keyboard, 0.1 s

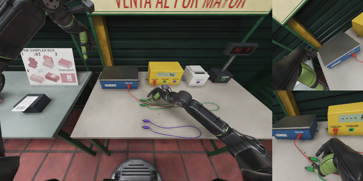R 85 467 391, -70 71 7, 12 2 99, 11, tips 15 28 124, 15 65 125, 7 43 74, -10 40 66, -22 39 59. L -222 183 441, 0 100 0, 0 0 -100, 96, tips 15 12 123, 21 -106 124, 4 -106 125, -13 -107 122, -28 -104 102. Base. Camera 1342, 0 71 70, 100 0 0

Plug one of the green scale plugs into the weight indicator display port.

R> a7 f10 w7 e1 x8 thumb 1 8 -2 index 1 -7 -2 middle 1 0 -2 ring 0 0 -2 little 1 0 -1
